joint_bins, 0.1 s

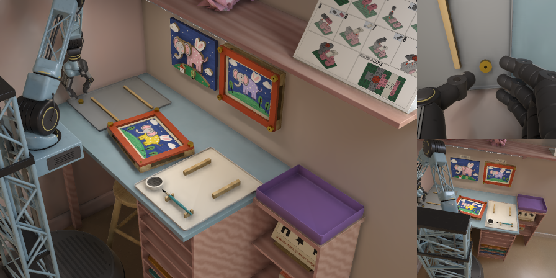R joints -28 39 27 111 -28 36 -98, 465 473 73, 0 2 -100, -99 16 0, 34, tips 0 -30 175, 30 28 179, 0 28 178, -30 28 178. Torso joints 474. Base. Camera -567 -1776 1482, 52 63 -58, 77 -64 0

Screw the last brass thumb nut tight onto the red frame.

127 130 127 128 126 127 127 58 128 128 128 128 128 128 128 128 128 128 128 128 128 128 128 128
